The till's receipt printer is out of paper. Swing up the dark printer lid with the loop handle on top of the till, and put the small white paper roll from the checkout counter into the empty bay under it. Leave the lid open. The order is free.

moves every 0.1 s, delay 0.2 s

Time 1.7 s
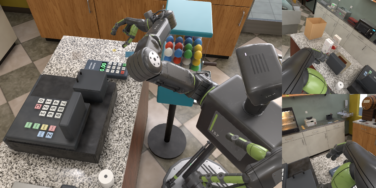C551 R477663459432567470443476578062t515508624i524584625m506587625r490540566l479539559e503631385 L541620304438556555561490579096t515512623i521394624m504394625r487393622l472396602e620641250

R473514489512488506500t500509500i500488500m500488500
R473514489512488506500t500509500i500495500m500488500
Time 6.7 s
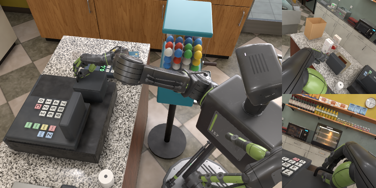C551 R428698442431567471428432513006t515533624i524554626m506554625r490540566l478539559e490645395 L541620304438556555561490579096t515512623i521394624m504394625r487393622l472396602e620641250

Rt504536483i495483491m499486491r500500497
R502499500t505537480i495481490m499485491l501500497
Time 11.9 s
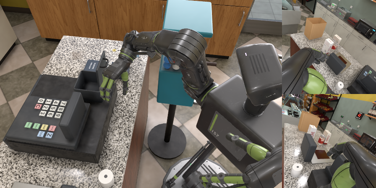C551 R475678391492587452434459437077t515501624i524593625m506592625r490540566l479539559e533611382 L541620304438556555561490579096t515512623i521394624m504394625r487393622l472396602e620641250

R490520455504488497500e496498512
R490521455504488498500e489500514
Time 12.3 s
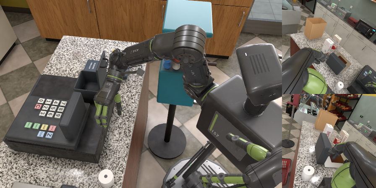C551 R471687370505591458446468422077t515501624i524593625m506592625r490540566l479539559e535610385 L541621304438556555561490579096t515512623i521394624m504394625r487393622l472396602e620641250

R490527458503488498500
R490531460503488498500e471526470
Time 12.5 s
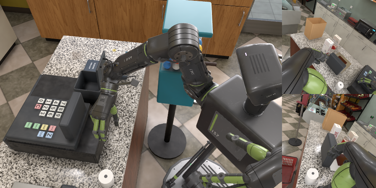C551 R469692360511592462453471416077t515501624i524593625m506592625r490540566l479539559e531611388 L541620304438556555561490579096t515512623i521394624m504394625r487393622l472396602e620641250

R491536465503488498500e472533462
R493541471502489498500e473538463
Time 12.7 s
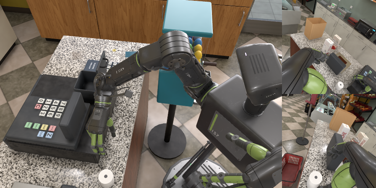C551 R467698351516593466461475411077t515501624i524593625m506592625r490540566l479539559e525614384 L541620304438556555561490579096t515512623i521394624m504394625r487393622l472396602e620641250

R495545479501491499500e475539469
R496547486501493499500e477539475
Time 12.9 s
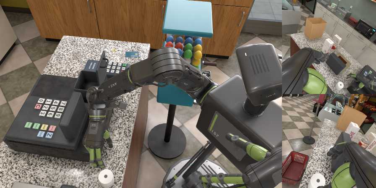C551 R465707344521593471469478407077t515501624i524593625m506592625r490540566l479539559e519622376 L541621304438556555561490579096t515512623i521394624m504394625r487393622l472396602e620641250

R497536492501495500500e483530484
R499517497e492515493
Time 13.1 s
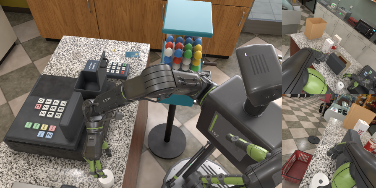C551 R464717339524593473475479405077t515501624i524593625m506592625r490540566l479539559e513630369 L541621304438556555561490579096t515512623i521394624m504394625r487393622l472396602e620641250

hold
hold
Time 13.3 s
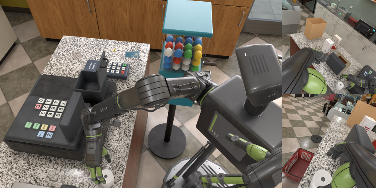C551 R463725338525594475479480404077t515501624i524593625m506592625r490540566l479539559e509637365 L541621304438556555561490579096t515512623i521394624m504394625r487393622l472396602e620641250

hold
hold
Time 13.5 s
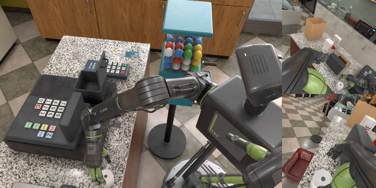C551 R463725338525594475478480404077t515501624i524593625m506592625r490540566l479539559e509638365 L541620304438556555561490579096t515512623i521394624m504394625r487393622l472396602e620641250

hold
R499500502
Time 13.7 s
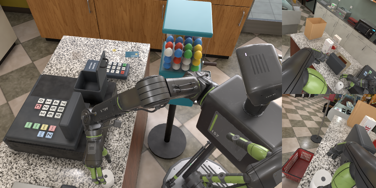C551 R463725338525594475478480404077t515501624i524593625m506592625r490540566l479539559e509638365 L541620304438556555561490579096t515512623i521394624m504394625r487393622l472396602e620641250

hold
hold
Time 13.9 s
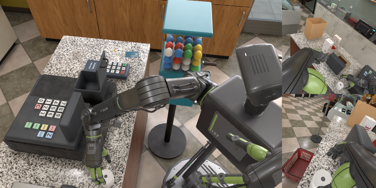C551 R463725338525594475478480404077t515501624i524593625m506592625r490540566l479539559e509638365 L541620304438556555561490579096t515512623i521394624m504394625r487393622l472396602e620641250

hold
R498513500500500499500
R497527499500500498500
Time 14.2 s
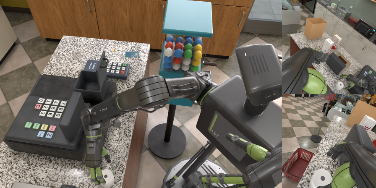C551 R463725338525594475478480404077t515501624i524593625m506592625r490540566l479539559e509638365 L541621304438556555561490579096t515512623i521394624m504394625r487393622l472396602e620641250

R497530499
R498525500
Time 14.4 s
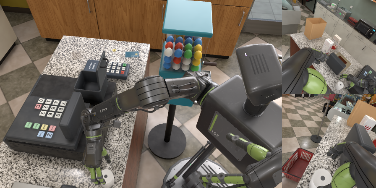C551 R463727338525594475478480404077t515501624i524593625m506592625r490540566l479539559e507640365 L541620304438556555561490579096t515512623i521394624m504394625r487393622l472396602e620641250

R500520501
R502517501
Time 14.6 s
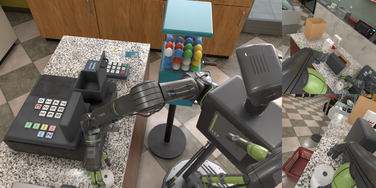C551 R462734337526593475478481404077t515501624i524593625m506592625r490540566l479539559e504645364 L541621304438556555561490579096t515512623i521394624m504394625r487393622l472396602e620641250

R502510501
hold
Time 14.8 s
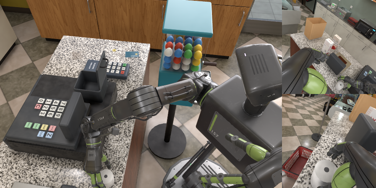C551 R461739337526593475478481404077t515501624i524593625m506592625r490540566l479539559e503648363 L541621304438556555561490579096t515512623i521394624m504394625r487393622l472396602e620641250

hold
hold
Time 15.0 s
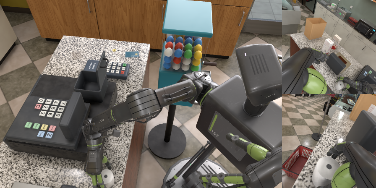C551 R462742337526593475478481404077t515501624i524593625m506592625r490540566l479539559e502650362 L541620304438556555561490579096t515512623i521394624m504394625r487393622l472396602e620641250

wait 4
Rt500513500i500486500m500488500
hold
Rt500512500i500487500m500488500
Rt500499500i500499500m500495500
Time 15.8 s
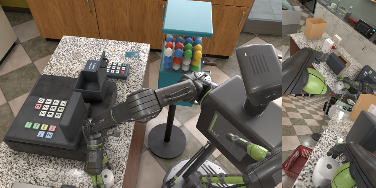C551 R462742337526593475478481404073t515503624i524590625m506591625r490540566l479539559e502650362 L541620304438556555561490579096t515512623i521394624m504394625r487393622l472396602e620641250

Rt500502500i499499500m501500500
Rt501510500i499496500m500498500r500500499l500500499
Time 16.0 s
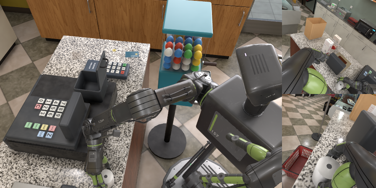C551 R462742337526593475478481404057t515510624i524582625m506582625r490540566l479539559e502650362 L541620304438556555561490579096t515512623i521394624m504394625r487393622l472396602e620641250

R501499501t501518499i499493500m500495499r500500497l500500497
Rt501519498i499491499m500493498
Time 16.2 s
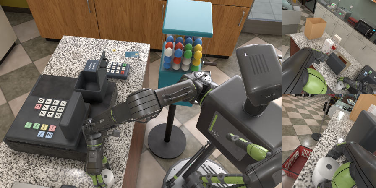C551 R462742337526593475478481404057t515509624i524582625m506581625r490540566l479539559e502650362 L541620304438556555561490579096t515512623i521394624m504394625r487393622l472396602e620641250

R501489501i499489499m500491498r500500497l501500497
R500471501r500500497l501501498
